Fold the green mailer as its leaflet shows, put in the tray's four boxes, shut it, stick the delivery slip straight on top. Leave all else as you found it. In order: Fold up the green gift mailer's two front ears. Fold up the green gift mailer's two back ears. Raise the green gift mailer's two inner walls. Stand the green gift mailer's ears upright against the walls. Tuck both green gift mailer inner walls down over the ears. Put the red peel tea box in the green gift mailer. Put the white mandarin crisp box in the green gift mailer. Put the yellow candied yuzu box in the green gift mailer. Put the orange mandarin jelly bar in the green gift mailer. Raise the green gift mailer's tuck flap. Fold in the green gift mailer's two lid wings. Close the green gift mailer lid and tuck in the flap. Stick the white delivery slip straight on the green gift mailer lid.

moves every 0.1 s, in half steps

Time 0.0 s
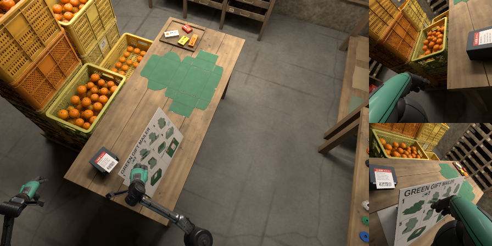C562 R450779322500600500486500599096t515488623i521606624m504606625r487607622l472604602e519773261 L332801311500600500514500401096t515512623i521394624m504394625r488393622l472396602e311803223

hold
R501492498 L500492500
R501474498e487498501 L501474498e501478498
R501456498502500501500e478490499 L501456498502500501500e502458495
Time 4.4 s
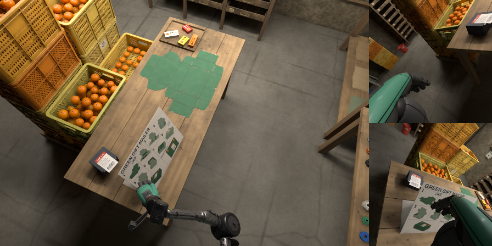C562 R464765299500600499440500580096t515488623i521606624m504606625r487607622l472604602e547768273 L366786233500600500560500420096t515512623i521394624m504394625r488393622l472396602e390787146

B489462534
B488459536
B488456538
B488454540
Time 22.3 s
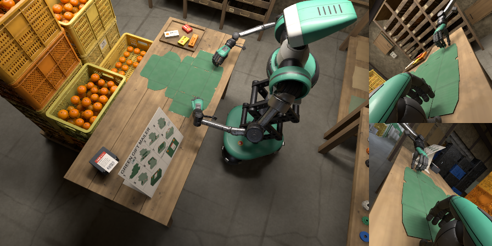C562 R565843554472591469439458433036t514521624i521572625m504572625r488573622l473575609e670784599 L529844465502591541496542409036t515479624i521428625m504428625r488426622l473425609e601798396

R489502471 L514504528
R493504481 L510504518
R498502490499500502500t502499500 L507504510
R497494492t503501500 L504496506t503498500
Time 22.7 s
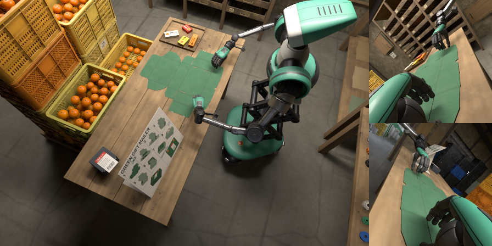C562 R563843551471591470439458433040t512517625i521572625m504572625r488573622l473575609e668785599 L531843468502591541496541409041t512484624i521428625m504428625r488426622l473425609e601799396

R497484492t503503500 L504484506t504496500
R497474492t504505500 L503474508t504495500
R498468490t503508500 L507468510t503492500
R496462485t504510500 L509462515t504491500
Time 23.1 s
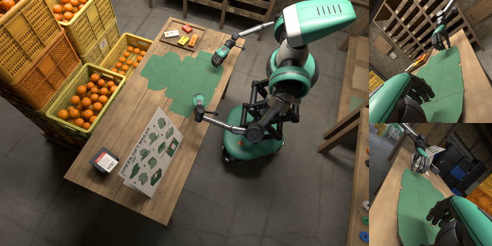C562 R563839550471591470439458433044t513513625i521572625m504572625r488573622l473575609e668783600 L531839469502591541496541409044t513486625i521428625m504428625r488426622l473425609e601798395

R494458480t504512499e491478516 L511460520t504489499
R490460474t505514499 L512460527t505486499
R490466474t505516498 L512468527t505485499
R501486498t506517498 L499488502t506483498
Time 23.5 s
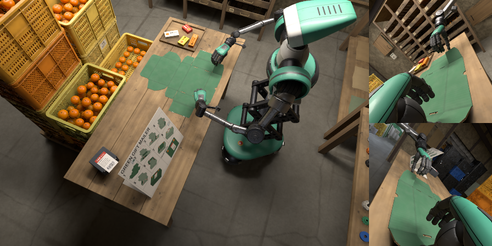C562 R561830546472591470439459433044t513514625i521572625m504572625r488573622l473575609e666778603 L533830473501591541495541409043t513486625i521428625m504428625r488426622l473425609e601797393

R514510528t506518497 L487512470t506483498
R518532543t505513498 L482532457t504487498
R518544543t500501500 L484544458t500498500e498498499
R514554528t497493501 L491554472t497507501
